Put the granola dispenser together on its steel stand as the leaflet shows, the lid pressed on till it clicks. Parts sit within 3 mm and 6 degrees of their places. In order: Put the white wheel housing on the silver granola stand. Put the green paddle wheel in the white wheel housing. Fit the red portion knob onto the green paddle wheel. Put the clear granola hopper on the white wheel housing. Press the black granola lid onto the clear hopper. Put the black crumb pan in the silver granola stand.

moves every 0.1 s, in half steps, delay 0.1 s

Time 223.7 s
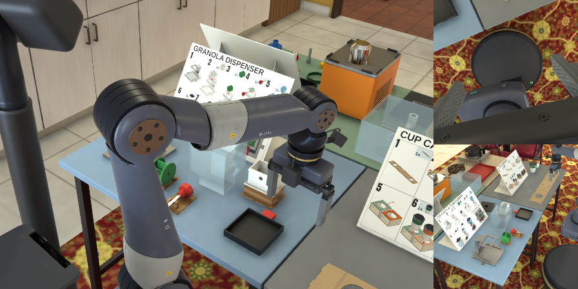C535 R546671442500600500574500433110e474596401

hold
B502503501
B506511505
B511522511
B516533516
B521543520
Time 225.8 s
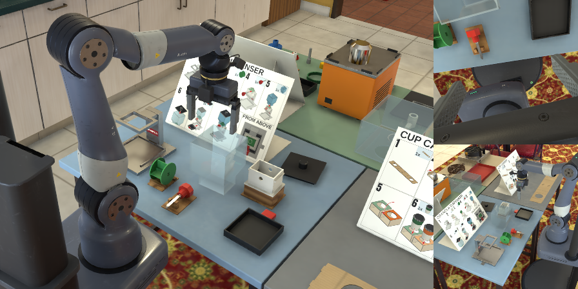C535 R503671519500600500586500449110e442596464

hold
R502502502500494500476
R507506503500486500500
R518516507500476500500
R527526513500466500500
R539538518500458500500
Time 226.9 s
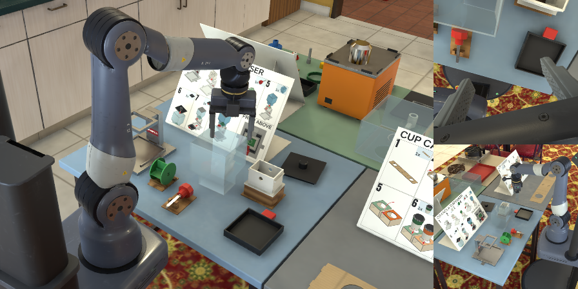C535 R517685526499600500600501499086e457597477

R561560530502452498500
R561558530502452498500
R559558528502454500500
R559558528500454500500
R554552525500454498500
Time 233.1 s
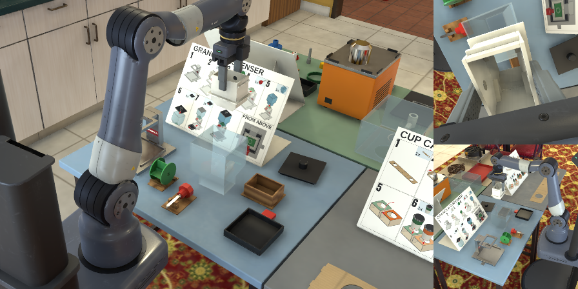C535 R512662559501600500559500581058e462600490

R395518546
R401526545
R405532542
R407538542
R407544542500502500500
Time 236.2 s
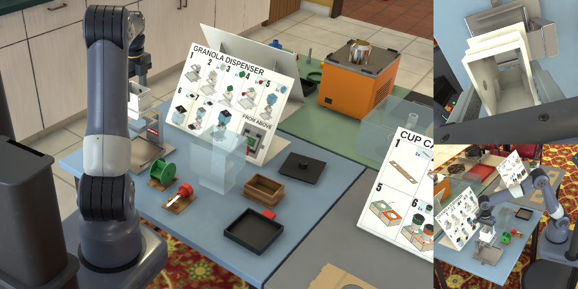C535 R444693589500600500561500579058e445606510

R501530496500500498500
R502532498
R500528498
R502524498
R502522498
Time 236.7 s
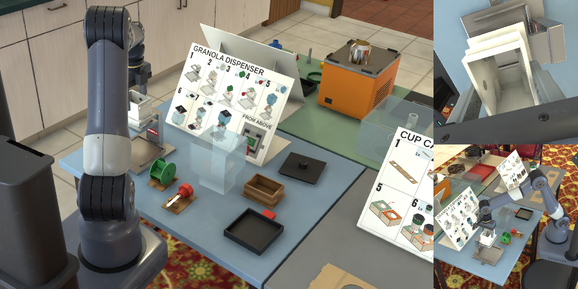C535 R444701589501600499561500579058e445608512

R502520498
R502514498
R502508498
R502504498
hold
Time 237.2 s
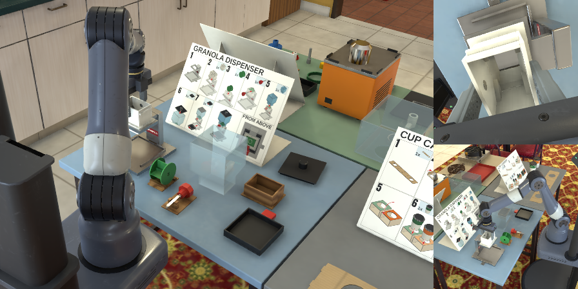C535 R444705589500600500561500579058e445609514

hold
R502500498500500500522
hold
R502498498
hold
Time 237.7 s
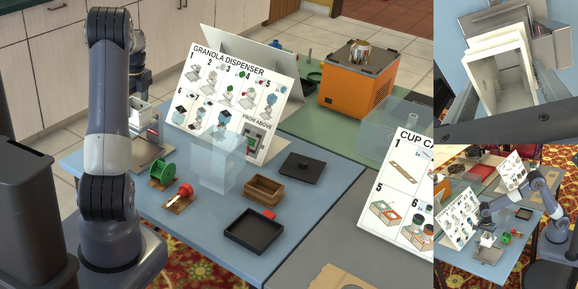C535 R444706589500600499561501579071e445609514

hold
hold
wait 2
R500490498
R502478498
R503462495500504500500
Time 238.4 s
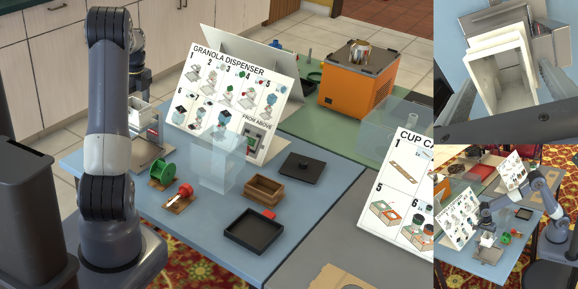C535 R444704589500600499561500579080e445609514

R506452491500508500500
R511450483502516500500
R517454476502528500492
R524462466500540500500
R526474460500546500500
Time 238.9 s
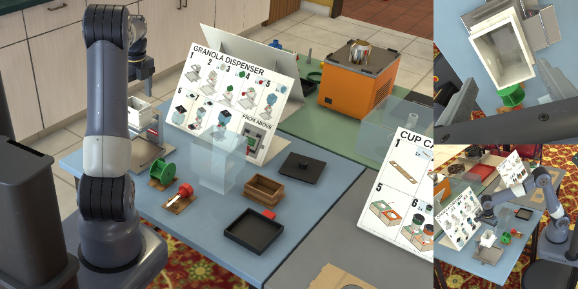C535 R447693585500600500573500568072e446605507

R526482460500548500500
R525490462500548500500
R527496462500548500500
R525502462500546500500
R525508464500548500500
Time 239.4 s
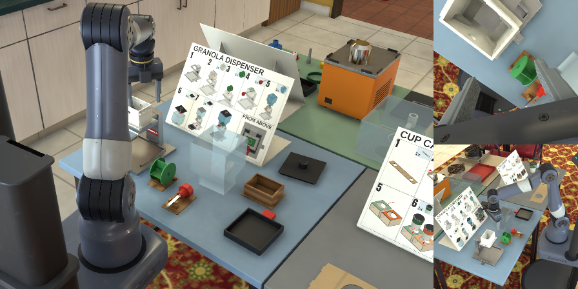C535 R453690575500600500596500529072e447601497

R525514464500548500500
R527522462500548500500
R527528462500548500500
R525540462500548500500
R526550460500548500500
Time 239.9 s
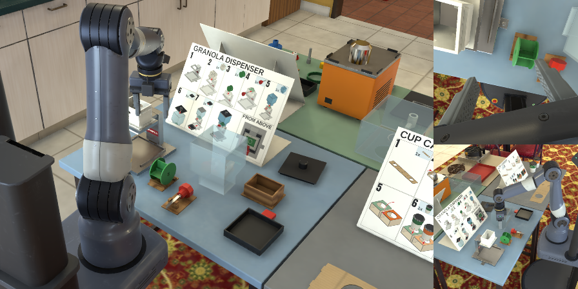C535 R460696565500600500599500484072e449599491

R525562462502546500500
R525570462502544500500
R520568469500534500500
R517562476500526498500
R511544483500516498500
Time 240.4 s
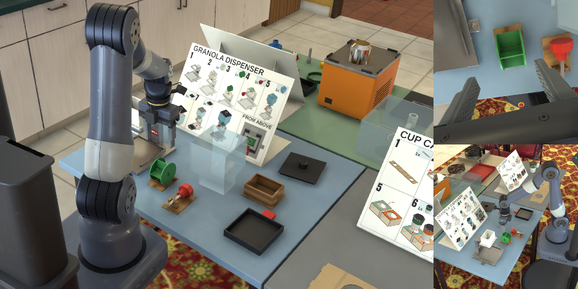C535 R466713556500600501585500448072e451600493

R506526489500508500500
R503510495
R502502498500502500500
hold
hold
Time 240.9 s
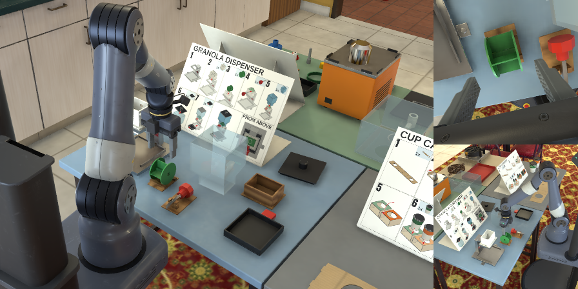C535 R467718555501600500582500442072e453601496

hold
hold
R500500500
hold
R500500500
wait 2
R500506500
R500518500
R500534500500500502500
R502544502
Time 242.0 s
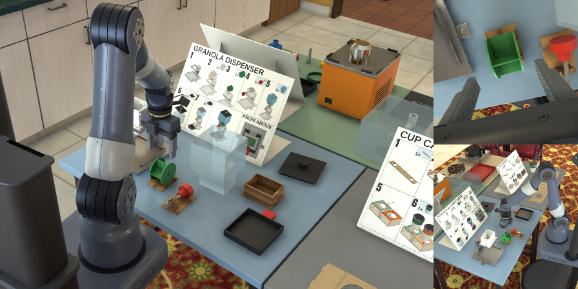C535 R467720555501600500582499442072e453601498

R502542500
R500536498500500500460
R500524498500500500460
R500512500500500500460
R502504500500500500460
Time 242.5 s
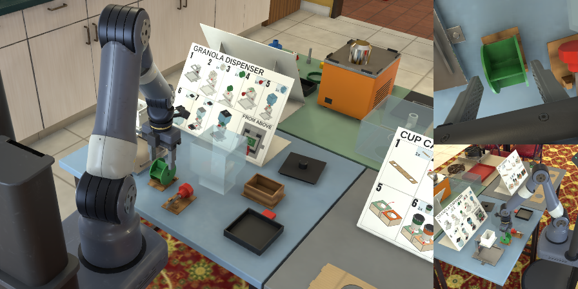C535 R467730555500600500582500442058e455605506

R502500500500500500460
R502500498500500500490
R500500498500500500490
R500500498500500500490
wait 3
R500490500
R500474500500498500500
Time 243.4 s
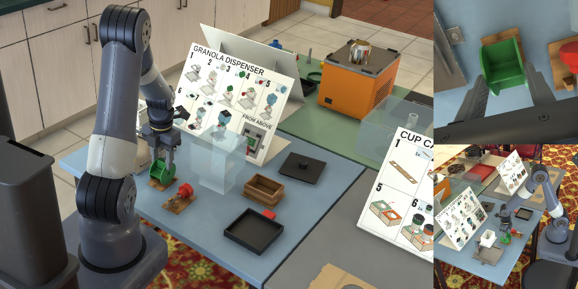C535 R467731555500600500582500442046e455605506

R499446504500494500500
R495424507500490500500
R490402512500486500500
R489394517500482500500
R488390521500476500500
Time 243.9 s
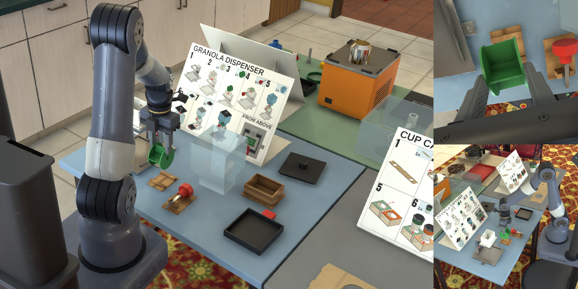C535 R466715557500600500586500448046e452600495

R485392524500470500500
R481400526500464500500
R480408531500460500500
R478422533498456500500
R477436536498454502500
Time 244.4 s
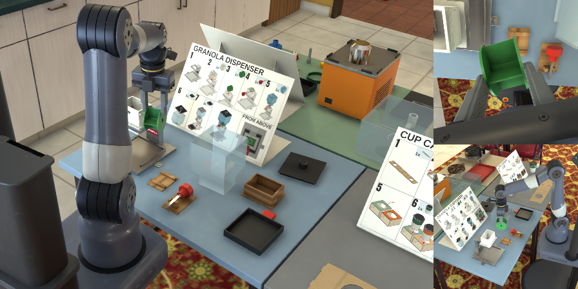C535 R461687564501600501597500476046e448598486

R477456536500452502500
R476470534500452500500
R474482534500450500500
R475490536500450500500
R477500536500452500500
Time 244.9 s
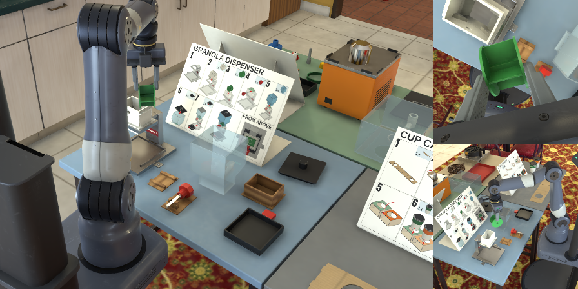C535 R455675573500600500598500521046e447599492

R476506534502452502500
R474512534502450502500
R475514536500452500500
R477514536500456500500
R478512531500460500500
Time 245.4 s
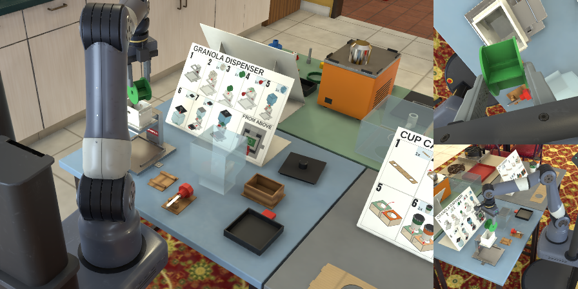C535 R448677583500600500578500562046e446602501

R482508522502470502500
R489504515502480502500
hold
R500500500500498500500
R502498498
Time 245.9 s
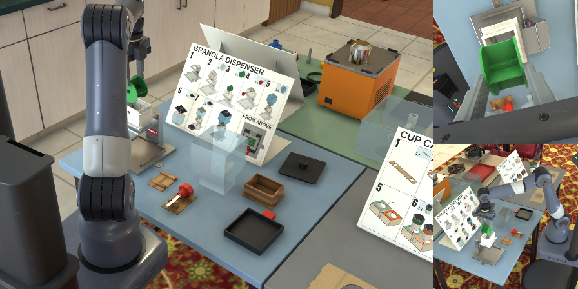C535 R444680589499600500561500579046e445605506

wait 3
R502500498
R501502496
R503506495
R503512495502500498500
R501520496
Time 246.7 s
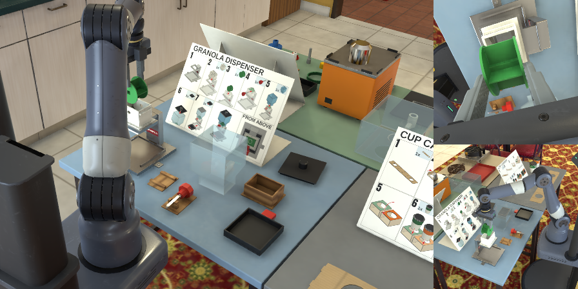C535 R444680589499600500561500579046e445605506

R501528496
R502534498
R502538498
R502536498
R502534498
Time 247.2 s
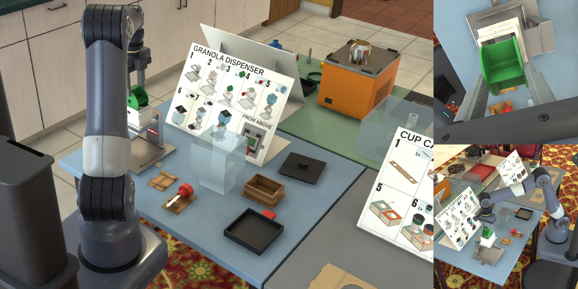C535 R444689589500600501561499579046e445605508

R502530498
R502524498
R502514498
R500508498
R500504498
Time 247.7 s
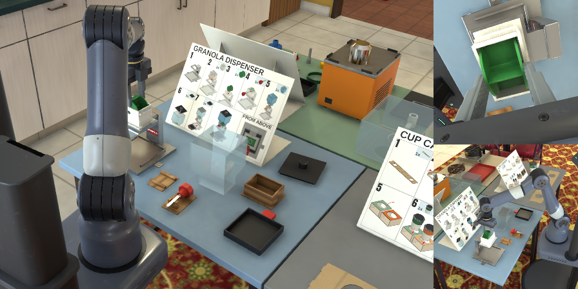C535 R444696589500600501561499579046e445606510

hold
hold
R502500498500500500522
hold
hold
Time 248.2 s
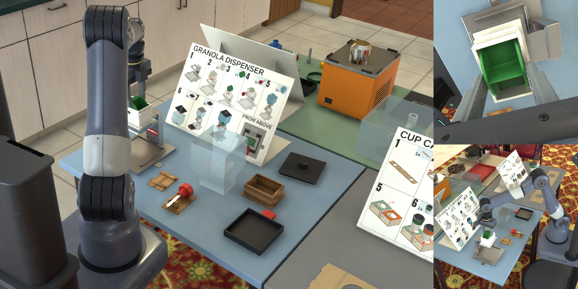C535 R444697589500600501561499579054e445607510

hold
hold
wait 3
R502488498
R503478495500502500500
R509468484500510502500
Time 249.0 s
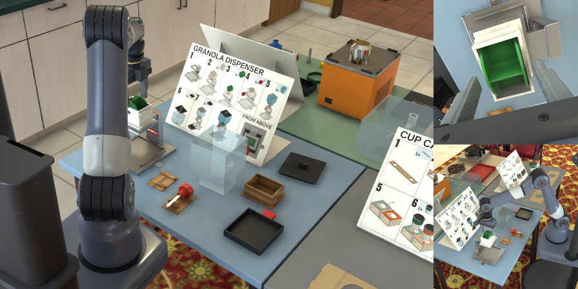C535 R444695589501600501561499579068e445606510

R517462472501518504500
R527468453501530504500
R534482440503540504500
R535502431503548504500
R536518429503550505500
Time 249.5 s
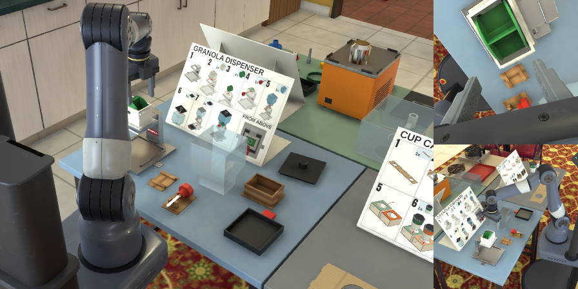C535 R450689578498600503580500561068e447602499

R535534431503548505500
R535544433503550504500
R535552433505550503500
R536556435505550503500
R538558437505550503500
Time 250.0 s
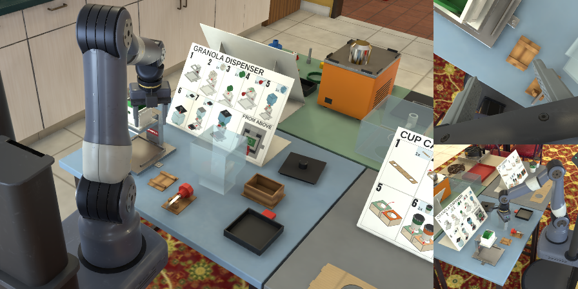C535 R459700560496600508598502518068e449598486

R540560438505550503500
R545562440506550501500
R547560443506548501500
R554556446504548501500
R561550450504548499500
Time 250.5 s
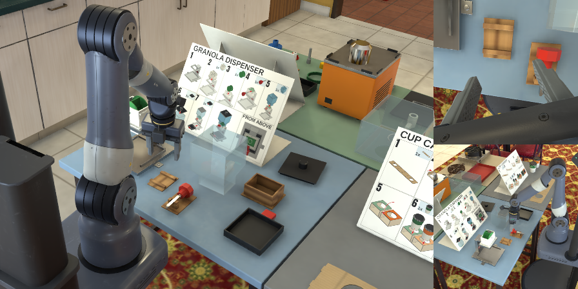C535 R471717544499599515596505472068e451597482

R561540459504542499500
R557528468504534499500
R541516481504522497500
R527506490502512498500
R513502495500506498500
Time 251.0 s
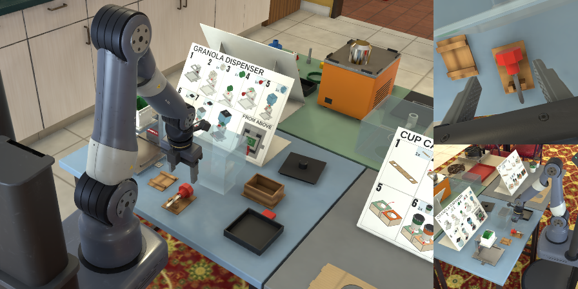C535 R485726536504598518582507444068e457598485

R506500499
hold
hold
R500506500502498500500
R500516502502498502500
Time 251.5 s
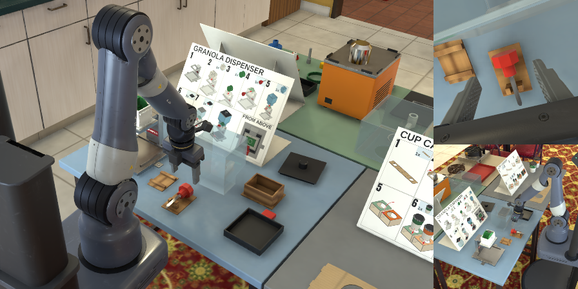C535 R486726536505598518581506442068e457598485

R501530506502498502500
R502540510504498499500
R502550508
R501550506
R501544506
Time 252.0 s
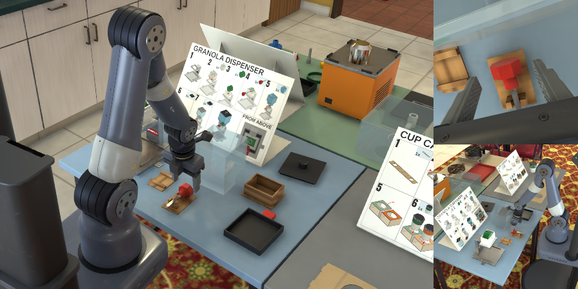C535 R486736538505598520582507444068e463602494

R501532506502500502460
R501522504502500502460
R502512502500500500460
R500504500500500500460
R500500498500500500460
